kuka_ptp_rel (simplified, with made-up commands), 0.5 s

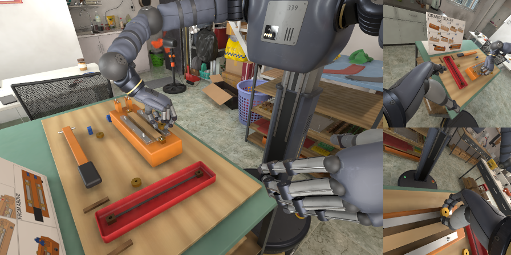R joints 83 31 -99 74 124 -84 -106, 498 -132 97, 0 0 -100, -80 60 0, 19, tips 14 30 124, 24 64 125, 6 63 125, -10 40 63, -21 39 57. L joints 34 50 -7 86 102 -89 20, 518 298 255, -36 -74 -57, -93 31 18, 96, tips 15 12 123, 21 -106 124, 4 -106 125, -13 -107 122, -28 -104 102. Torso joints 730. Base. Camera 766 371 441, -51 -67 -54, -78 63 -3

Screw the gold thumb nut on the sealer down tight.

R: PTP_REL {A1 5.32, A2 15.20, A3 -8.72, A4 22.67, A5 -9.68, A6 39.23, A7 53.69}
R: GRIP(3.7)
R: SET_thumb({thumb_x 0.2, thumb_y -0.6, thumb_z 0.3})
R: SET_middle({middle_x -0.7, middle_y 0.3, middle_z 0.4})
R: SET_ring({ring_x 0.1, ring_y -0.1, ring_z -3.7})
R: SET_little({little_x -0.5, little_y 0.6, little_z -2.8})
L: PTP_REL {A1 0.18, A2 -0.01, A3 -0.05, A4 -0.26, A5 0.04, A6 -0.12, A7 -0.09}
SET_torso({t1 -0.9})
